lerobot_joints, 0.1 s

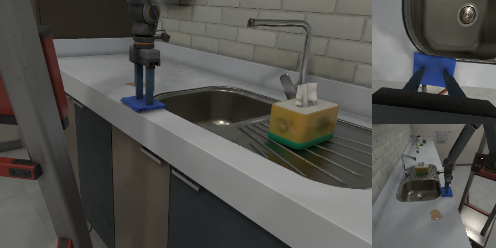R joints 34 25 126 0 29 15, 415 -257 884, 0 0 -100, -75 -66 0, 61. Torso joints 659. Camera -623 -524 1193, 93 11 -35, 13 -99 5
{"j1.pos": 34.1, "j2.pos": 25.0, "j3.pos": 125.6, "j4.pos": -0.1, "j5.pos": 29.1, "j6.pos": 14.6, "grip.pos": 48, "t1.pos": 659.5}

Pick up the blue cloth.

{"j1.pos": 34.1, "j2.pos": 25.7, "j3.pos": 125.6, "j4.pos": -0.1, "j5.pos": 28.3, "j6.pos": 14.6, "grip.pos": 48, "t1.pos": 659.4}
